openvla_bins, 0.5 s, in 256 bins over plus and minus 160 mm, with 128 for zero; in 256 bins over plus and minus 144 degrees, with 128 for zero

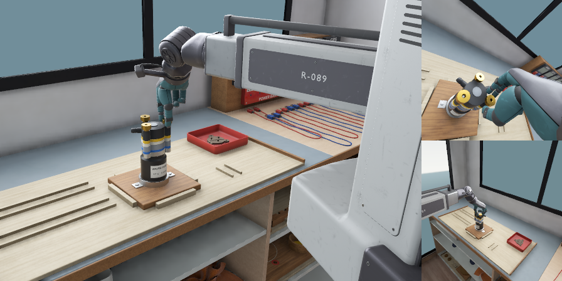R -112 -54 1103, -2 93 37, -25 -37 90, 29, tips 15 26 122, 24 69 123, 6 70 123, -8 29 73, -17 30 64. Base. Camera 572, 3 -92 -38

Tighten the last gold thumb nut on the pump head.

129 129 128 129 78 107 75 128 129 128 128 128 128 128 128 128 128 129 129 128 129 131 128 128 128
